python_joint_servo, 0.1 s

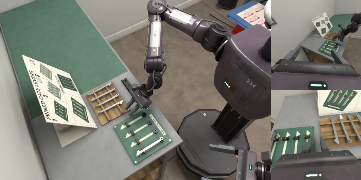R joints 108 68 -121 129 -43 -41 -46, 522 -233 62, 73 1 -69, 2 -100 0, 28. L joints 15 60 29 140 -72 10 -101, 434 175 308, 62 -70 -36, -78 -56 -27, 110. Torso joints 618. Base. Camera 661 210 951, -21 -50 -84, -87 48 -7
right.servo_j([1.878, 1.195, -2.110, 2.249, -0.752, -0.717, -0.802])
right.gripper.move(0.028)
left.servo_j([0.253, 1.040, 0.511, 2.435, -1.255, 0.177, -1.767])
left.gripper.move(0.110)
torso.move(0.618)
base.move(0.000, 0.000, 0.000)

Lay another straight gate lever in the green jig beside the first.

right.servo_j([1.886, 1.391, -2.123, 2.214, -0.654, -0.615, -1.053])
left.servo_j([0.254, 1.042, 0.509, 2.435, -1.254, 0.176, -1.766])
